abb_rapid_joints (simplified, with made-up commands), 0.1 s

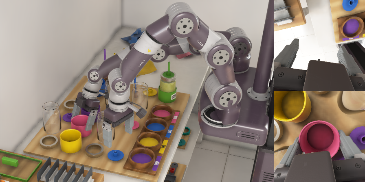R joints -21 86 4 32 20 42 -54, 634 83 61, 19 32 -93, 88 -48 2, 85. L joints 26 15 21 108 1 35 -50, 380 342 243, 1 0 -100, -41 -91 -1, 94. Torso joints 741. Base. Camera -24 1515 1211, 24 -81 -53, -96 -29 2
T_ROB_R: MoveAbsJ [-20.6,85.9,4.0,31.7,20.2,42.5,-53.9], v10, fine, tool0;
T_ROB_R: g_MoveTo 84.7;
T_ROB_L: MoveAbsJ [25.7,15.3,20.6,108.2,0.5,35.2,-50.5], v10, fine, tool0;
T_ROB_L: g_MoveTo 94.0;
Set_torso [741.0];
Set_base [0.0,0.0,0.0];

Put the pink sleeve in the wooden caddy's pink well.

T_ROB_R: MoveAbsJ [-20.6,86.0,4.1,31.8,20.2,42.3,-54.0], v20, fine, tool0;
T_ROB_R: g_MoveTo 76.7;
T_ROB_L: MoveAbsJ [21.9,18.8,20.7,105.0,0.5,33.8,-45.5], v200, fine, tool0;
Set_base [-0.1,-0.1,0.0];
